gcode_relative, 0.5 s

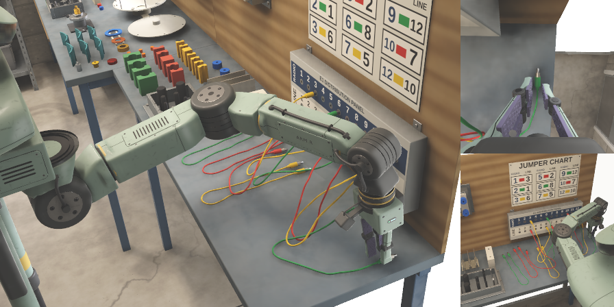R 746 -360 36, 14 0 -99, -8 -100 -1, 18. Base. Camera 177 -955 829, 34 75 -56, 88 -46 -9

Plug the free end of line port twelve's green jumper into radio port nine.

G91 G1 X-1.3 Y-0.5 Z-13.2 A0.0 B0.0 C-0.5 S17.9
